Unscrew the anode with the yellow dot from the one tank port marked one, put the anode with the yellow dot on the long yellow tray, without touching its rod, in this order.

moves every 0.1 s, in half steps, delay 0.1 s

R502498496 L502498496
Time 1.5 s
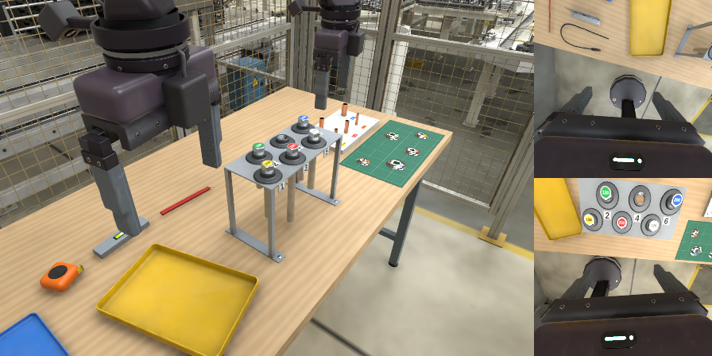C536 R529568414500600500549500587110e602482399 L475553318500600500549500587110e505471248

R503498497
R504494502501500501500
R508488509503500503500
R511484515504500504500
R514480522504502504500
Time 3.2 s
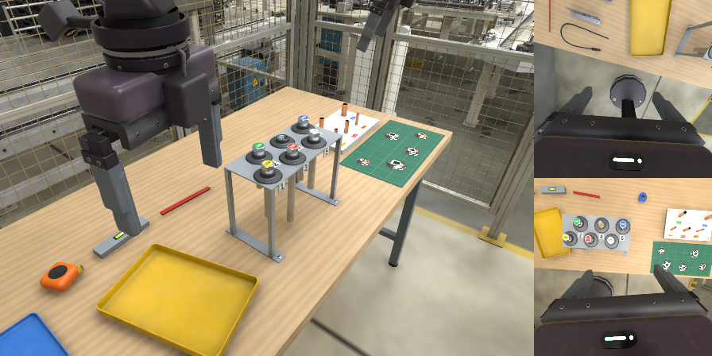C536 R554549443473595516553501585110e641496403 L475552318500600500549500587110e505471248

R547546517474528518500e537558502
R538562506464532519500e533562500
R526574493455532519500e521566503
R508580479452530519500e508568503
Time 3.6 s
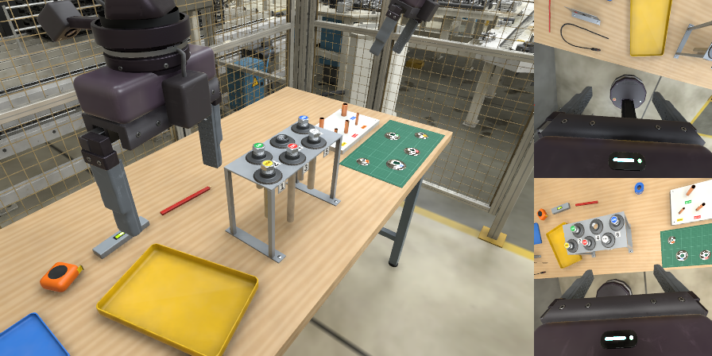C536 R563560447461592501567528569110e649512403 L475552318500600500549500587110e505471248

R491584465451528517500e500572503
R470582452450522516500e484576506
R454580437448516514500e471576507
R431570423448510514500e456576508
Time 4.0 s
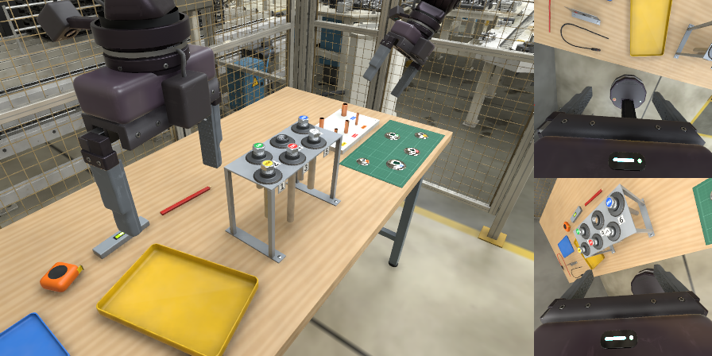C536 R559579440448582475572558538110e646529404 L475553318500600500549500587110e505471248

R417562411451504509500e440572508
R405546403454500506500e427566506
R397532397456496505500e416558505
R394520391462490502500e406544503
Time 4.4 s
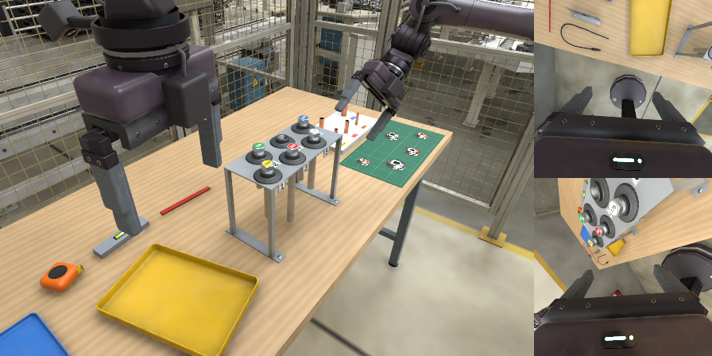C536 R539592420443564448569571511110e632543406 L474552318500600500549500587110e505471248

R397508388466486498500e398530503
R403500388473484494500e395516500
R412496393484482491500e395502497
R429498405495480488500e400486496
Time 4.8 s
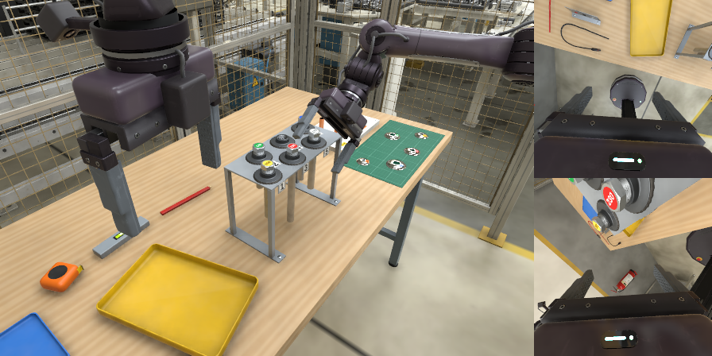C536 R516594396452550429571571502110e610547406 L474552318500600500549500587110e505471248

R448506423505478488500e405474493
R462510443515478487500e411466491
R471510459522480486500e420460489
R477508472526482487500e427456488
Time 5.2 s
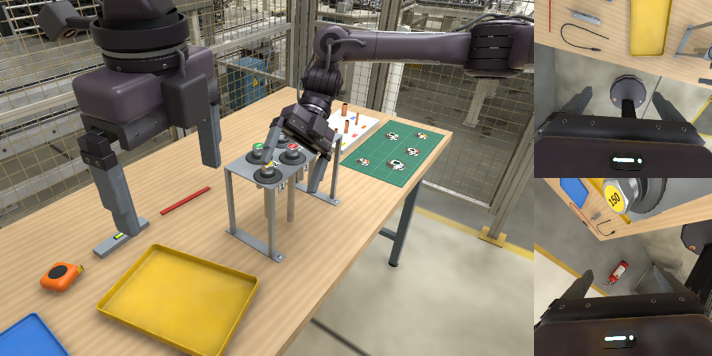C536 R505596381470559425576562518110e592540404 L474552318500600500549500587110e505471248

R482506486529484487500e430452485
R485500498530484489500e434448481
R485496508532486490500e440448478
R488492516533488492500e446448479
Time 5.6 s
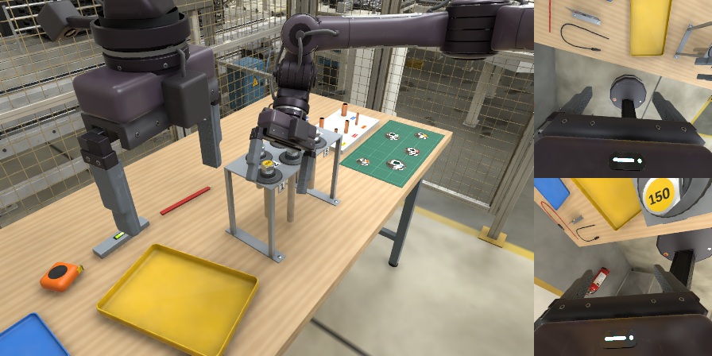C536 R500597379485576437578549540110e580529401 L474553318500600500549500587110e505471248

R490488528534490493500e453452478
R494488538536488495500e456454475
R498488545537486496500e463452477
R497486551538486498500
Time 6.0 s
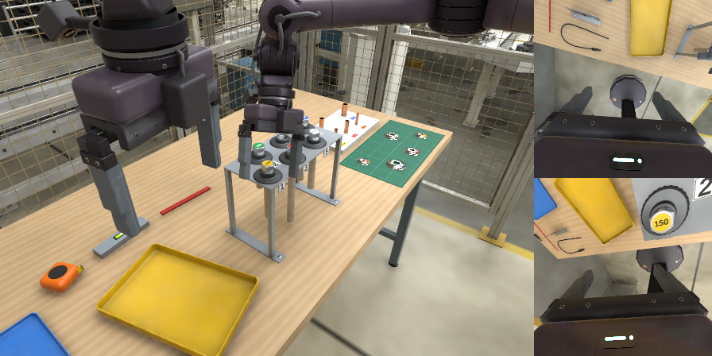C536 R498595387494591458575532558110e573518397 L474552318500600500549500587110e505471248

R500484554537484499500
R500482551534484499500
R502482547530486497500
R502482541527488497500
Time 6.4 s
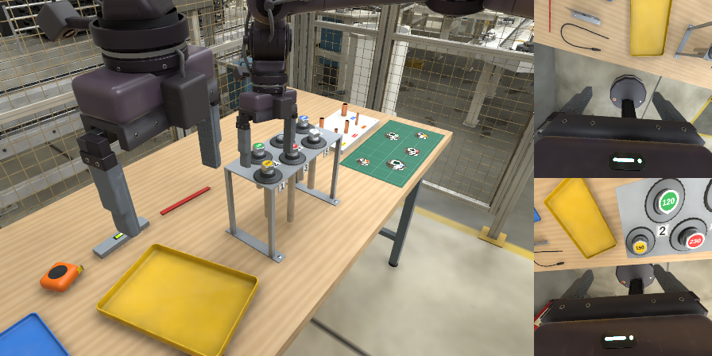C536 R497592399498599484567513573110e569512394 L474552318500600500549500587110e505471248

R502482536523490498500
R504484526516494499500e488480487
R503488516510496499500e489490488
R504494507e488500489
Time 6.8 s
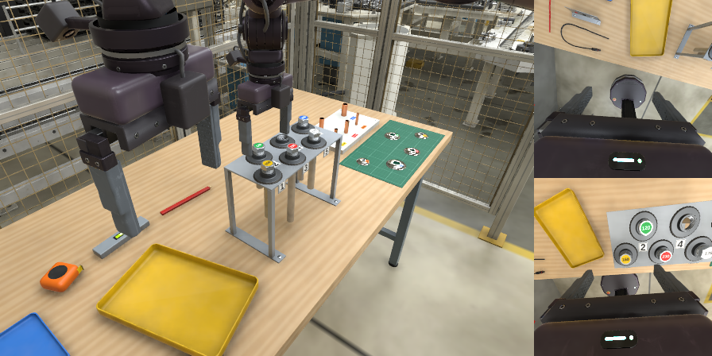C536 R497588407500600498563502578110e569508393 L474552318500600500549500587110e505471248

R503500500503498500500
R503498497
hold
hold
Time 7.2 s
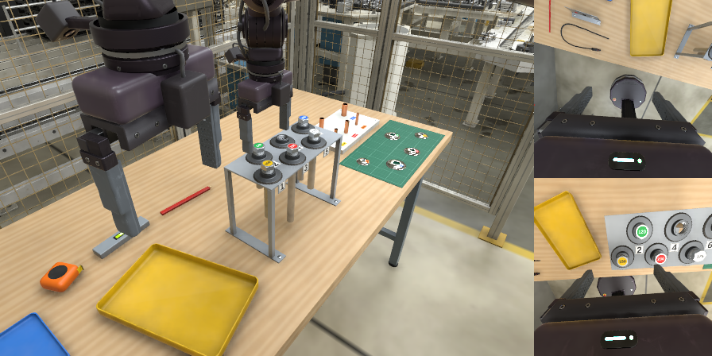C536 R497588408500600500561500579110e569508393 L474552318500600500549500587110e505471248

hold
hold
R506498495
hold
R504498496
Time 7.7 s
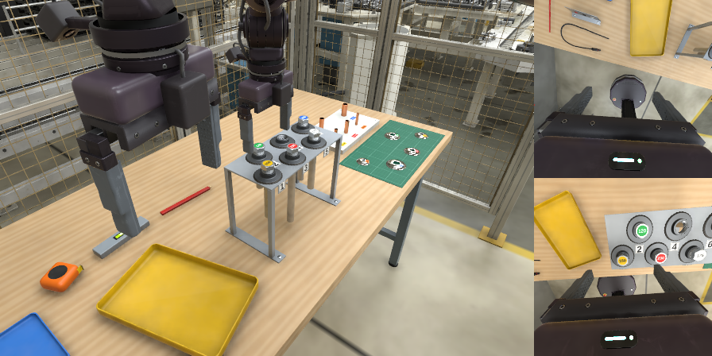C536 R497588408500600500562500579110e569508393 L474552318500600500549500587110e505471248

hold
hold
R503510497500502500460
R503524495500502500460e486508491
R503534495500500500460e485506489
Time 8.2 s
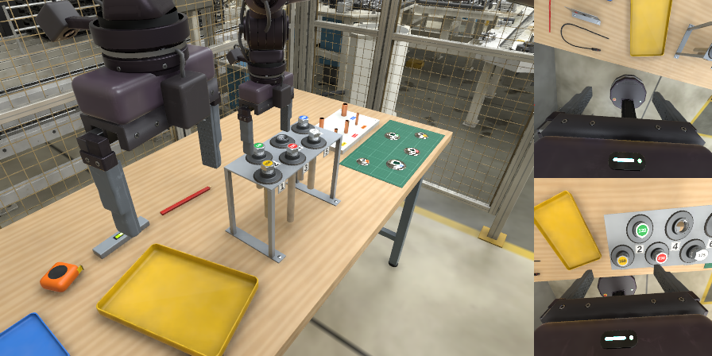C536 R497591407500600500562500578110e569508393 L474552318500600500549500587110e505471248

R502540496e486512491
R503544497500500500460e486516491
R503544497500500500464e486518491
R501534499
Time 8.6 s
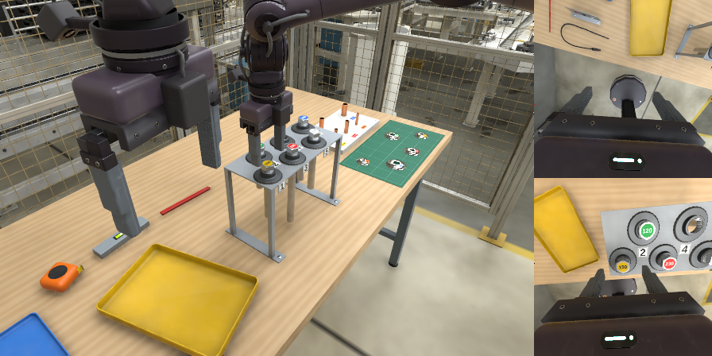C536 R497600407500600500562500578053e568510392 L474553318500600500549500587110e505471248

R503526497
R504518496
R503510497
R504504499
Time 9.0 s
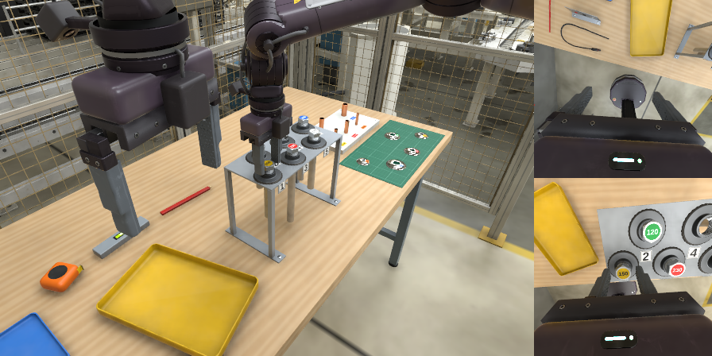C536 R497605407500600500562500578046e567513392 L474552318500600500549500587110e505471248

R503502497
R503500497
R503498497
R503498497500500500460
R503498497500500500460
R503498497500500500460
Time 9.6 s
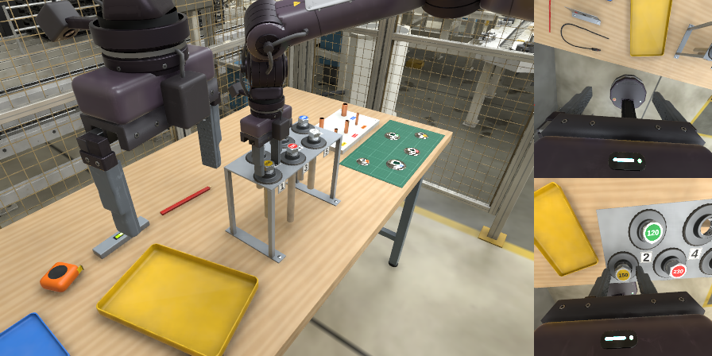C536 R497605407500600500562500578046e567513392 L474552318500600500549500587110e505471248

hold
hold
R504498496500500500465
hold
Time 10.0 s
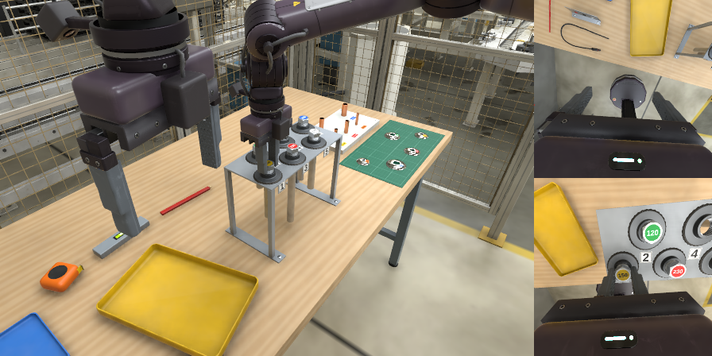C536 R497605407500600500562500578026e567513392 L474552318500600500549500587110e505471248

hold
R504498496500494500500
R503498497500456500500
R503498497500416500500
R503498497500400500500
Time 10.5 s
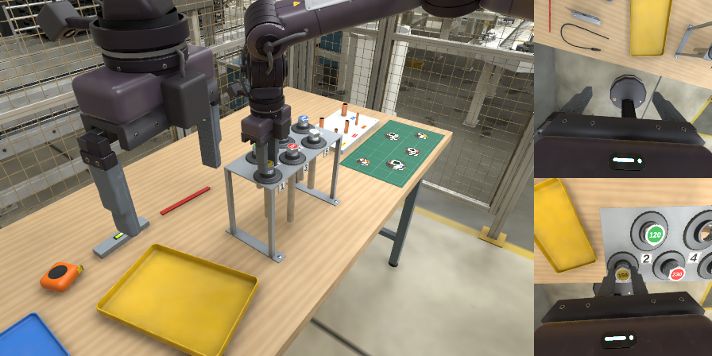C536 R497605407500600500543500590026e567512392 L474552318500600500549500587110e505471248

R504498496500396500500
R504498496500396500500
R503498495500398500500e490502492
R503498495500398500500e493508495
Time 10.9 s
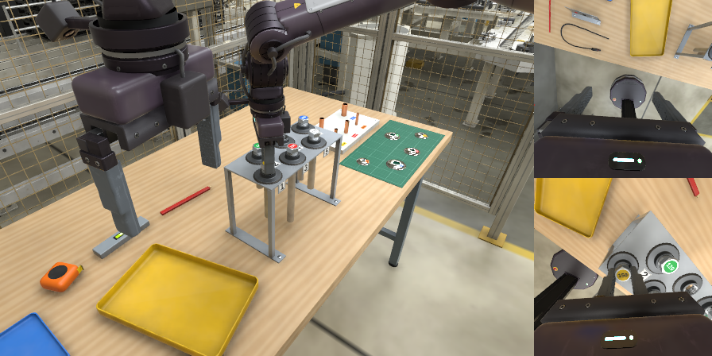C536 R497605407500600500466500594026e566509391 L474552318500600500549500587110e505471248

R503498495500398500500e493508495
R503498495500398500500
R503498495500398500500e492508494
R503498495500396500500e495512497
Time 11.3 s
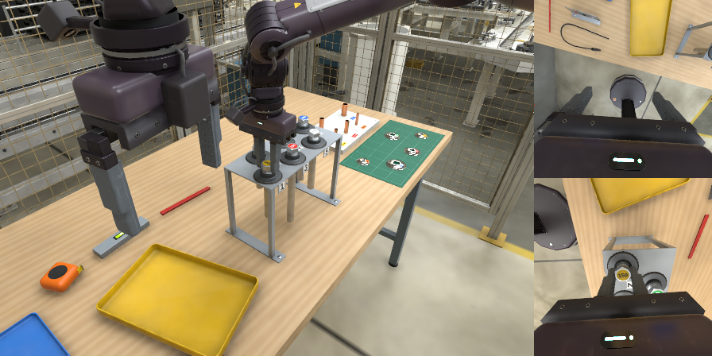C536 R497605408500600500409500542026e566509391 L474552318500600500549500587110e505471248

R503498495500396500500e493510495
R503498495500398500500
R504498496500398500500e490506492
R504498496500398500500e493510495
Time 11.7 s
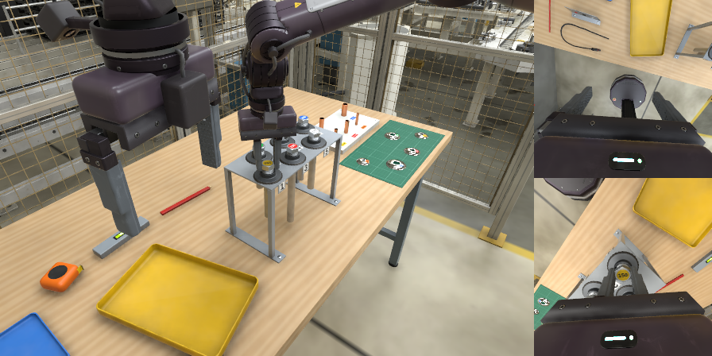C536 R497605408500600500406500465026e567509391 L474552318500600500549500587110e505471248

R504498496500398500500e493508495
R506498495500398500500e492506494
R506498495500398500500e490506492
R506498495500396500500e490506492
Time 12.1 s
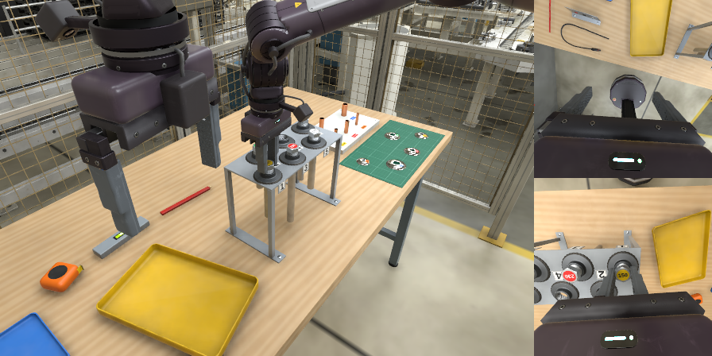C536 R497605407500600500459500409026e567509391 L474553318500600500549500587110e505471248

R504498496500396500500e490506492
R504498496501398499500e489506491
R504498496501398499500e486512491
R504498496500398500500
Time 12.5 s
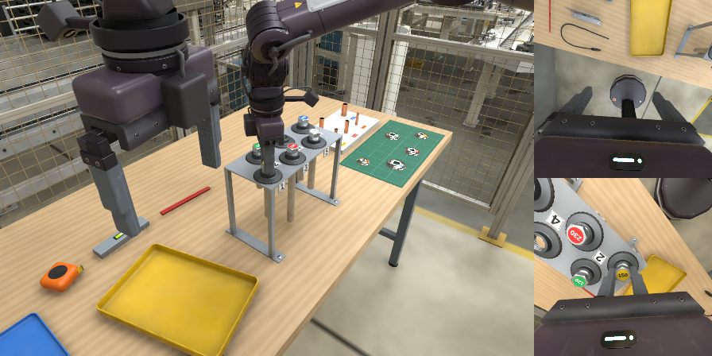C536 R497605407500600500536500407026e567509391 L474552318500600500549500587110e505471248

R504498496500398500500e489504491
R504498496500398500500
R504498496500398500500
R504498496500396500500
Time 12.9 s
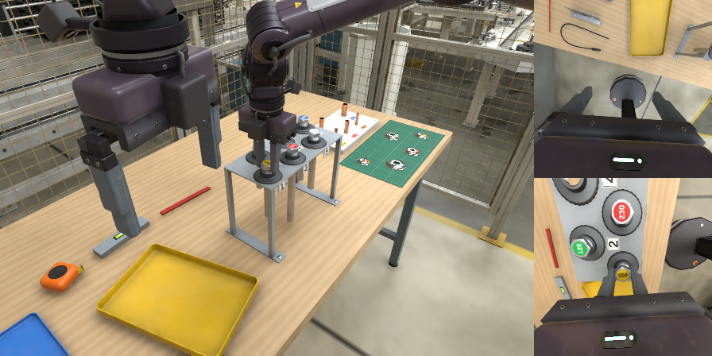C536 R497605407500600500592500460026e566506390 L474552318500600500549500587110e505471248

R504498496500404500500
R504498496501442499500
hold
R504498496500498500500
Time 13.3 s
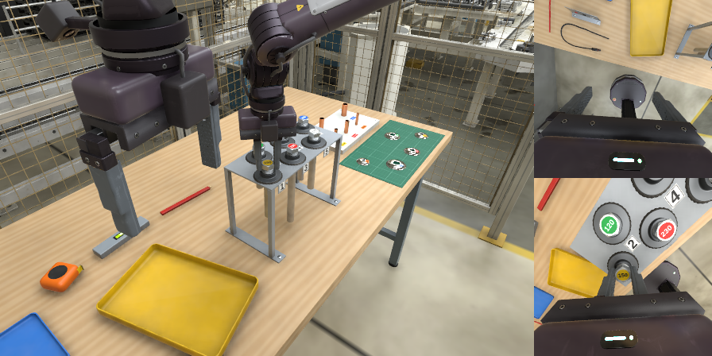C536 R497605407500600500599500515026e566503389 L474552318500600500549500587110e505471248

hold
R504498496500502500520
hold
hold
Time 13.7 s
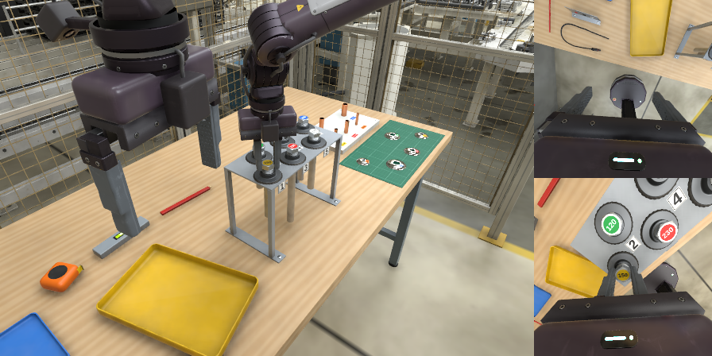C536 R497605407500600500599500515033e566503389 L474552318500600500549500587110e505471248

hold
hold
R503500500500500500500
R501500499500508500500
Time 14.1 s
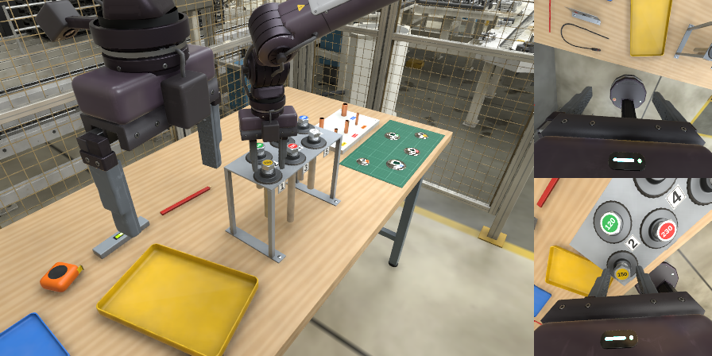C536 R497605407500600500599500515046e566503389 L474552318500600500549500587110e505471248

R501498499500546500500
R501496499500588500500
R503498497500606500500
R506500497500608500500
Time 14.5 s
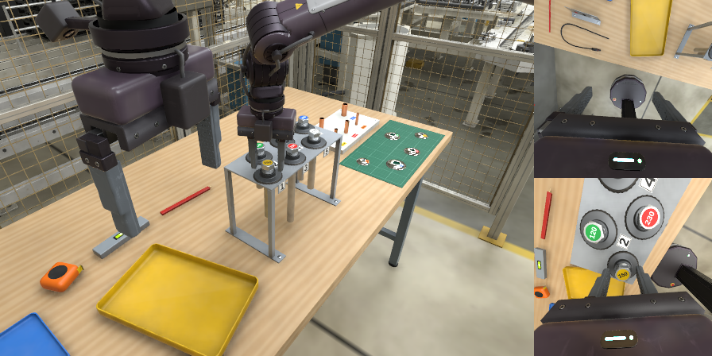C536 R497605407500600500592500460046e566507390 L474552318500600500549500587110e505471248

R504498499500608500500
R503498497500608500500
R503498497501608499500
R503498497501608499500
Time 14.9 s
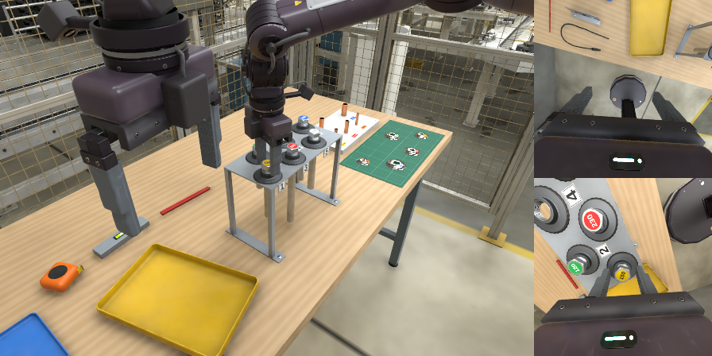C536 R497605407500600500532500405046e567512392 L474552318500600500549500587110e505471248

R503498497500608500500
R503500497500610500500e493514498
R503498497500610500500e490502492
R502498496500608500500
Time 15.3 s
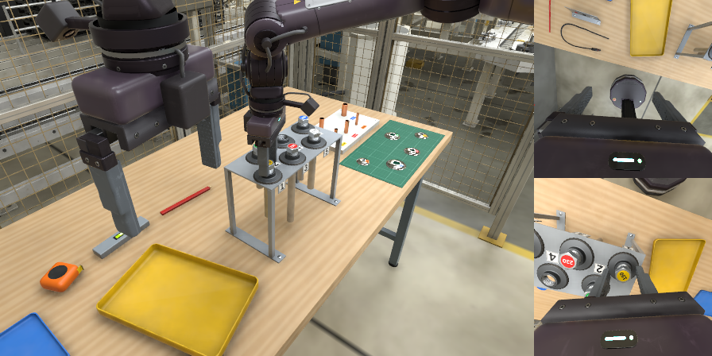C536 R497605407500600499450500413046e567515393 L474552318500600500549500587110e505471248

R502498496500608500500e490504492
R504500496501608499500e489496491
R503496497501608499500
R503498497500608500500e490504492
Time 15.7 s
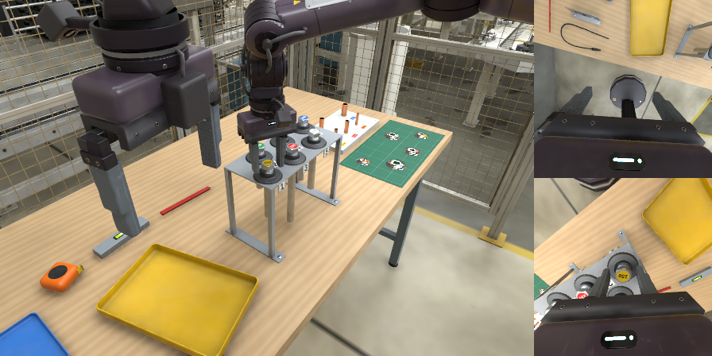C536 R497605407500600500402500478046e567515392 L474552318500600500549500587110e505471248

R506500497500608500500
R503498497500608500500e490504492
R504500499500610500500e492500494
R503496497500608500500e492500494
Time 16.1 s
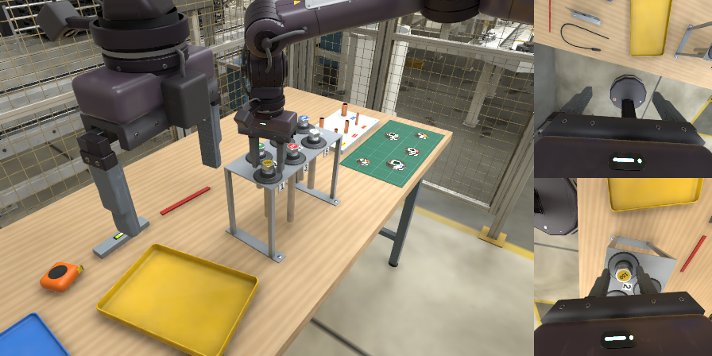C536 R497605407500600500419500558046e567515393 L474553318500600500549500587110e505471248

R504498496500608500500
R503498497501608499500e489506494
R503500497501608499500e488498492
R502496496500608500500e489502491
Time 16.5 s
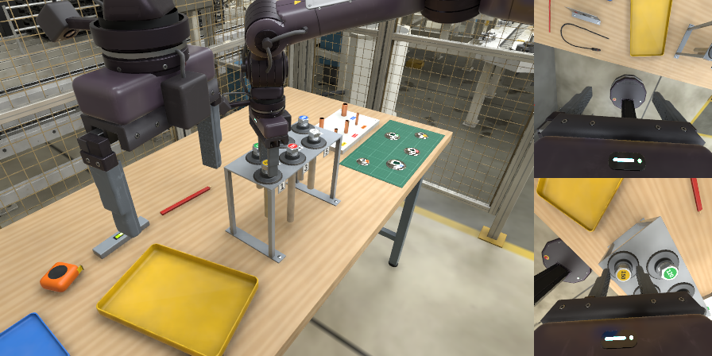C536 R497605407500600500488500599046e567515393 L474552318500600500549500587110e505471248

R504498496500610500500e492502494
R504498499500610500500
R503498497500608500500e489508491
R503500497500608500500
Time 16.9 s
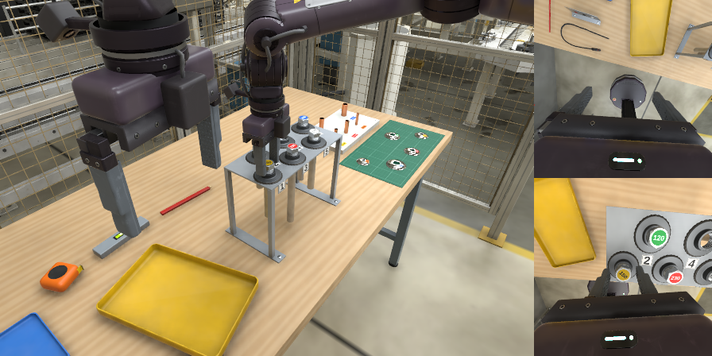C536 R497605407500600500566500575046e567515393 L474552318500600500549500587110e505471248

R502496496501608501500
R506498497500602500500
R504500499500562500500
R503500497500520500500
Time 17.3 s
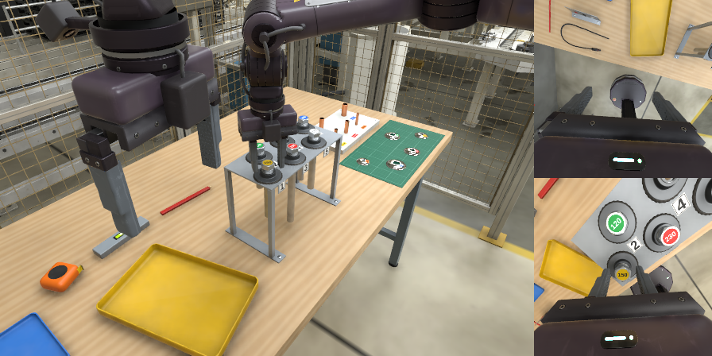C536 R497605407500600500599500516046e568519393 L474552318500600500549500587110e505471248

hold
hold
R503496497500500500460
R503496497500500500460
R503498497500500500460
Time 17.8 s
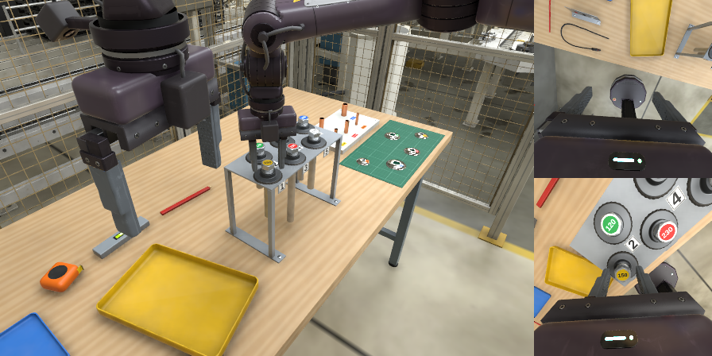C536 R497605407500600500599500515046e567519393 L474552318500600500549500587110e505471248

hold
hold
R504498496501500501465
hold
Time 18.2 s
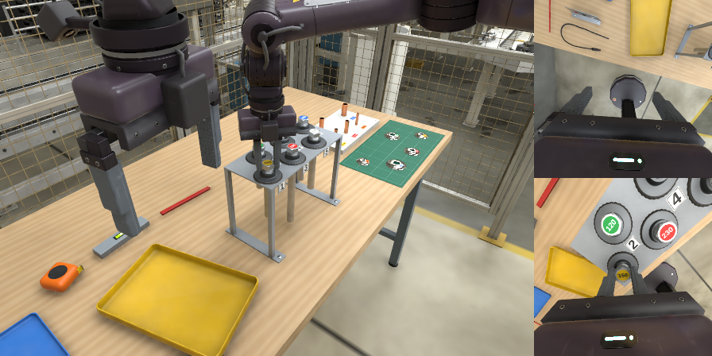C536 R497605407500600500599500515027e568519393 L474552318500600500549500587110e505471248

hold
R504498496500476500500e489494491
R504498496500434500500
R504498496500408500500
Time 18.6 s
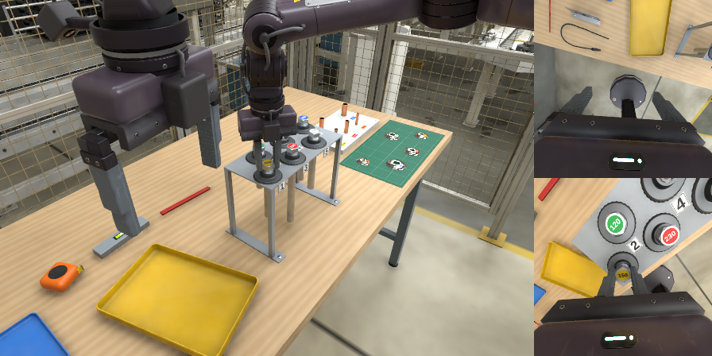C536 R497605407500600500593500538026e568517393 L474552318500600500549500587110e505471248

R504498496500400500500
R504498496500398500500e487484485
R504498496500398500500
R504498496500398500500
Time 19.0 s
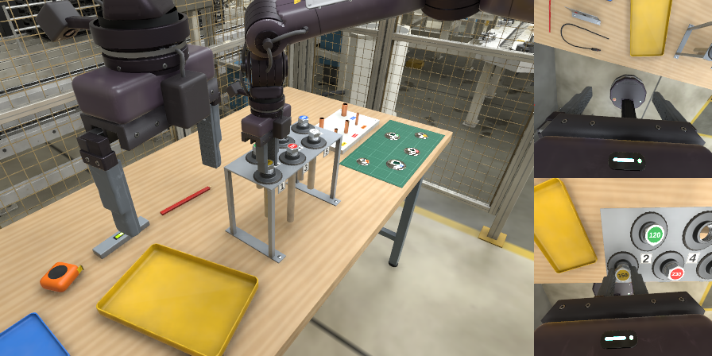C536 R497605407500600500540500592026e567513392 L474552318500600500549500587110e505471248

R504498496500398500500
R504498496500398500500
R504498496500398500500
R504498496500398500500
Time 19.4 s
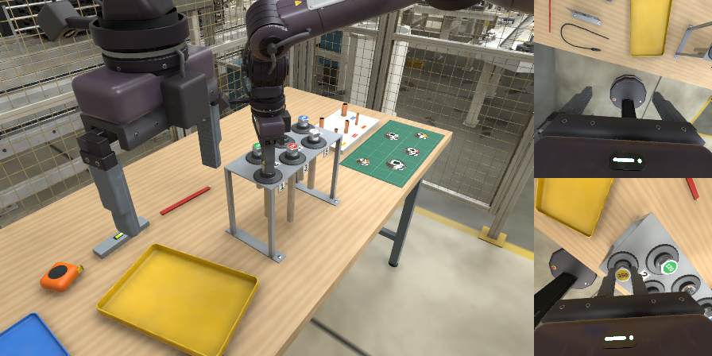C536 R497605407500600500463500593026e567509392 L474552318500600500549500587110e505471248

R504498496500398500500e486500488
R504498496500400500500e490508492
R504498496500398500500e488514492
R504498496501398499500
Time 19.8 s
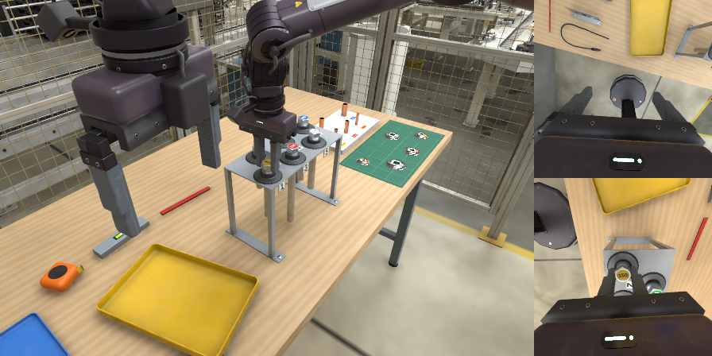C536 R497605407500600500408500540026e567509391 L474552318500600500549500587110e505471248

R504498496500398500500e489506491
R504498496500398500500e490512492
R504498496501400499500e492510494
R504498496500400500500e492506494
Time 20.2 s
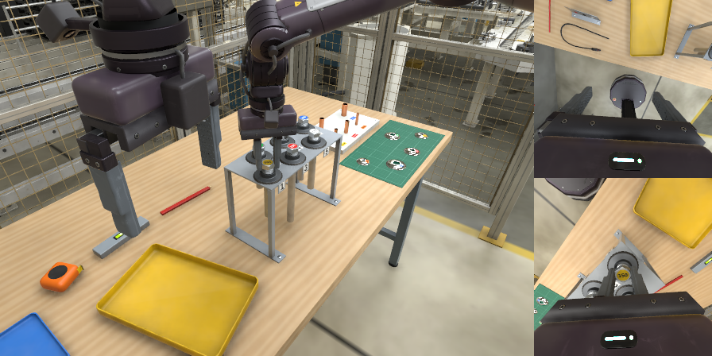C536 R497605407500600500407500464026e567509391 L474552318500600500549500587110e505471248

R504498496500398500500e490506492
R504498496500398500500e490506492
R504498496500398500500e490506492
R504498496500398500500e490506492
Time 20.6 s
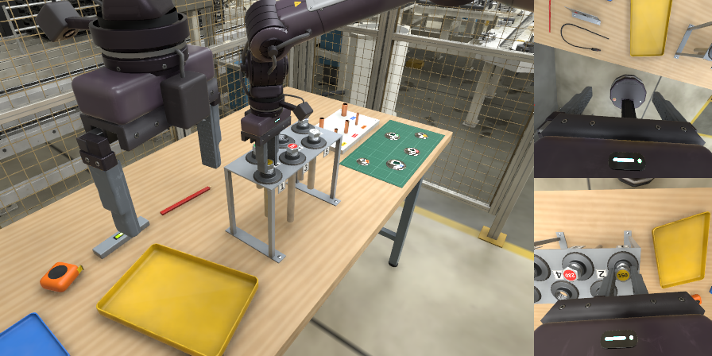C536 R497605407500600500460500408026e567509391 L474552318500600500549500587110e505471248

R504498496500400500500e490506492
R504498496500400500500e492508494
R504498496500398500500e492508494
R504498496500398500500e492506494
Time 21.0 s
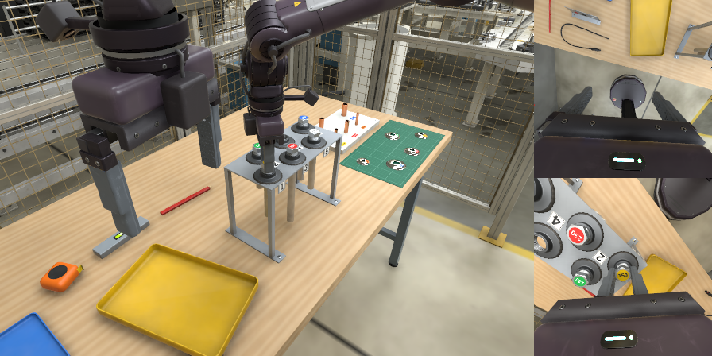C536 R497605407500600500536500407026e567509391 L474552318500600500549500587110e505471248

R504498496500400500500e492508494
R504498496500398500500
R504498496500398500500
R504498496500398500500
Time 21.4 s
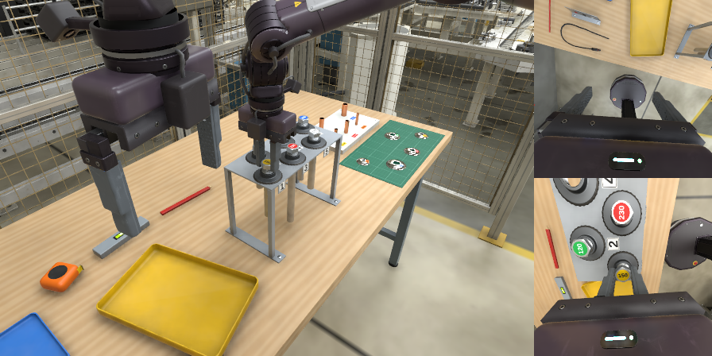C536 R497605407500600500591500459026e566507390 L474552318500600500549500587110e505471248

R504498496500398500500
R504498496500422500500
R504498496500464500500
hold
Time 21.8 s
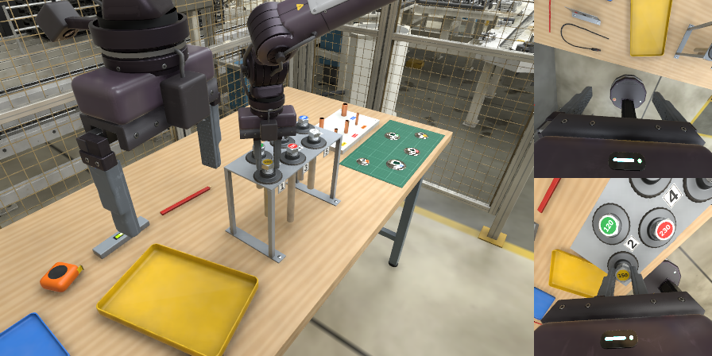C536 R497605407500600500599500514026e566503389 L474552318500600500549500587110e505471248

hold
R504498496500502500520
hold
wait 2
R503498497
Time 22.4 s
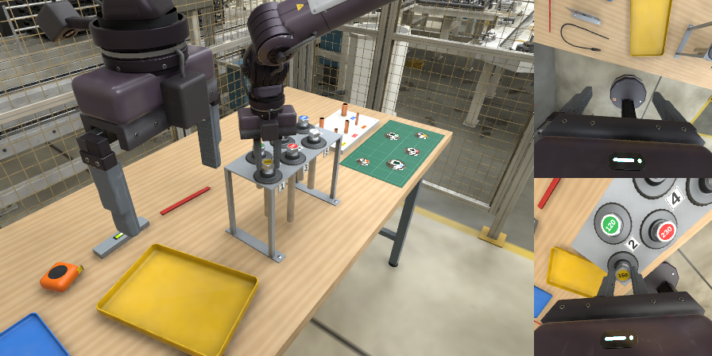C536 R497605407500600500599500514040e566503389 L474552318500600500549500587110e505471248

hold
R501500499500508500500
R501500499500546500500
R503498497500588500500
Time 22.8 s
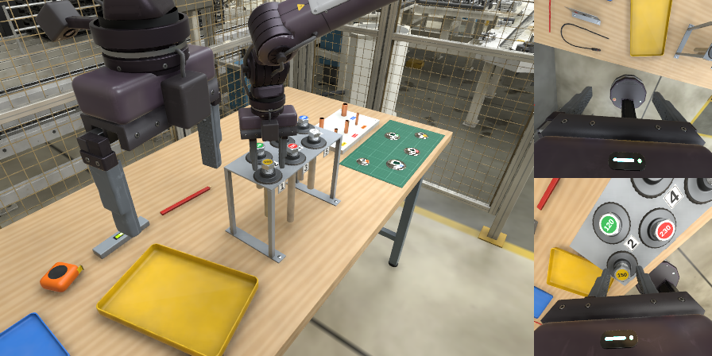C536 R497605407500600500600500506046e566504389 L474552318500600500549500587110e505471248

R503498497500606500500
R503498497500608500500
R503498500501608501500
R504498499500608500500
